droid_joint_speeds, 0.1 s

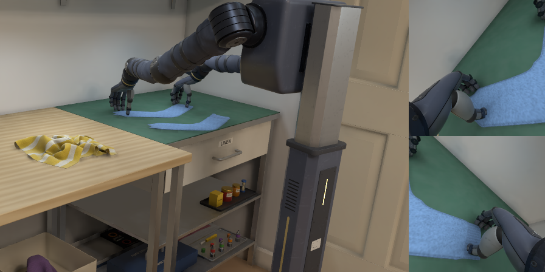R joints 59 5 -21 24 32 -44 -17, 761 -192 816, 1 0 -100, 96 27 1, 50, tips 15 14 124, 21 79 125, 4 79 125, -12 80 122, -28 82 109. L joints 55 2 -36 35 24 -47 10, 747 109 816, 1 0 -100, -98 18 -1, 50, tips 15 -14 124, 21 -79 125, 4 -80 125, -12 -80 122, -28 -82 109. Torso joints 732. Base. Camera -977 1244 1336, 71 -65 -28, -65 -75 9

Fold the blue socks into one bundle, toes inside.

[0.03, -0.02, 0.01, -0.11, 0.02, 0.06, -0.05, 0.48, 0.000, 0.000, 0.000, 0.000, 0.000, 0.000, 0.000, 0.000, 0.000, 0.000, 0.000, 0.000, 0.000, 0.000, 0.000, 0.00, -0.01, 0.00, -0.04, 0.00, 0.03, -0.01, 0.47, 0.000, 0.000, 0.000, 0.000, 0.000, 0.000, 0.000, 0.000, 0.000, 0.000, 0.000, 0.000, 0.000, 0.000, 0.000, 0.000, 0.000, 0.000, 0.00]
